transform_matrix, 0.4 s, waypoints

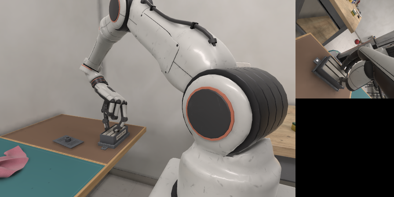R 510 -290 893, -3 30 -95, -100 -9 0, 25, tips 21 43 177, 34 90 178, 9 89 178, -15 59 86, -31 57 78. Base. Camera 73 283 1190, 41 -88 -23, -91 -42 0
matrix: 0.087 -0.996 -0.030 0.510 -0.950 -0.092 0.299 -0.290 -0.300 0.002 -0.954 0.893; gripper: 0.025; thumb: 0.021 0.043 0.177; index: 0.034 0.090 0.178; middle: 0.009 0.089 0.178; ring: -0.015 0.059 0.086; little: -0.031 0.057 0.078
base: 0.000 0.000 0.000

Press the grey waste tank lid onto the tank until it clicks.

matrix: 0.192 -0.979 0.073 0.513 -0.971 -0.179 0.157 -0.286 -0.140 -0.101 -0.985 0.952; gripper: 0.043; thumb: 0.021 0.034 0.177; index: 0.034 0.099 0.178; middle: 0.009 0.098 0.178; ring: -0.014 0.057 0.093; little: -0.030 0.056 0.085
